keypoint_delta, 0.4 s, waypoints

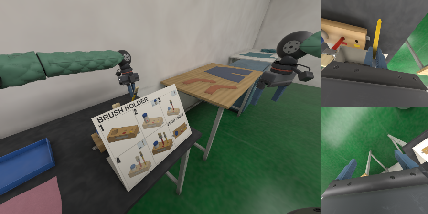R 451 257 447, 0 100 0, -96 0 -27, 110. L -166 335 656, 19 96 -19, 72 -1 70, 11. Base. Camera 507, 0 55 84, 100 0 0

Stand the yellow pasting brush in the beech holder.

R500500500500500500500501500 L437500466560443421576443437 B500500500
